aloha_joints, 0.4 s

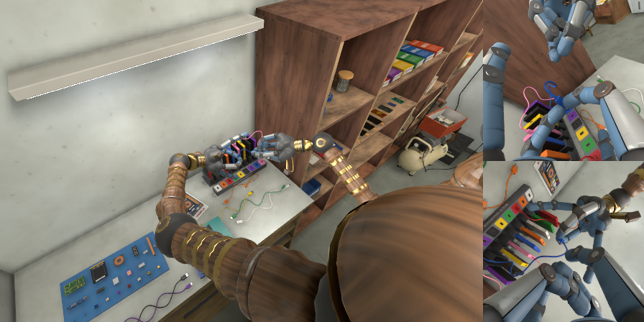R joints -6 -5 8 118 44 -59 -22, 684 -91 301, 72 58 -38, 51 -6 86, 0, tips 0 33 117, 17 0 179, 1 -8 152, -17 0 179. L joints 26 55 -84 49 135 -71 -5, 741 -38 247, -20 -93 -32, -98 16 14, 2, tips 0 12 163, 119 0 176, 0 -9 160, -117 0 177. Torso joints 642. Base. Camera 138 368 1020, 55 -38 -74, -59 -81 -3
[0.448, 0.960, -1.458, 0.858, 2.349, -1.241, -0.079, 0.01, 0.000, 0.012, 0.163, 0.119, 0.000, 0.176, 0.000, -0.009, 0.160, -0.117, 0.000, 0.177, -0.111, -0.096, 0.133, 2.061, 0.767, -1.032, -0.382, 0.00, 0.000, 0.033, 0.117, 0.017, 0.000, 0.179, 0.001, -0.008, 0.152, -0.017, 0.000, 0.179, 0.642, 0.000, 0.000, 0.000]

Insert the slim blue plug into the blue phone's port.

[0.445, 0.960, -1.457, 0.854, 2.350, -1.243, -0.081, 0.00, 0.000, -0.002, 0.150, 0.120, 0.000, 0.176, 0.000, 0.009, 0.145, -0.117, 0.000, 0.177, -0.111, -0.072, 0.136, 2.027, 0.792, -1.046, -0.414, 0.00, 0.000, 0.035, 0.122, 0.017, 0.000, 0.179, 0.000, -0.020, 0.140, -0.017, 0.000, 0.179, 0.642, 0.000, 0.000, 0.000]
